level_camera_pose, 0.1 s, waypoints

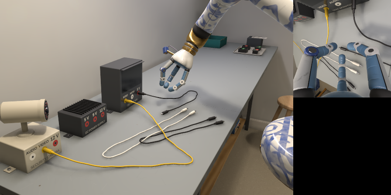R 82 356 1049, -53 82 -23, 75 57 33, 28, tips 0 -22 147, 19 11 146, -19 11 147. Base. Camera 455, 0 36 93, 100 -1 0
R520589512447582477575557533028t500500500i500500500m500500500 B500500500

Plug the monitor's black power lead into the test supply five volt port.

R523593509455582465565557551028t500500501i501501501
